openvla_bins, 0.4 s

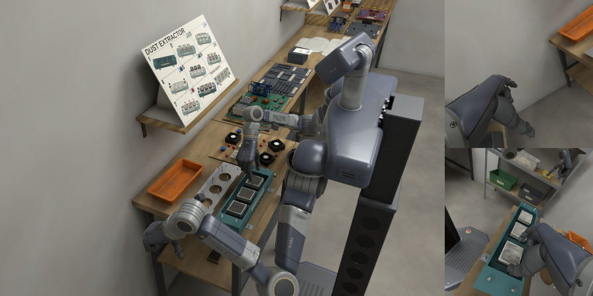R 128 101 1518, 22 84 49, -45 53 -72, 39, tips 15 10 125, 15 84 126, 7 43 74, -10 40 66, -21 39 59. L -174 300 1122, 1 80 60, 90 26 -36, 71, tips 15 12 123, 15 -104 124, 6 -43 75, -10 -40 66, -22 -39 59. Base. Camera 1064, -1 -80 -59

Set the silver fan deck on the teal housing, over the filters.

121 118 125 138 162 157 45 128 140 128 128 117 128 128 128 128 128 128 128 128 128 128 137 96 168 128 128 128 110 128 114 129 128 145 129 128 128 128 128 128 128 128 128 128 128 128 128
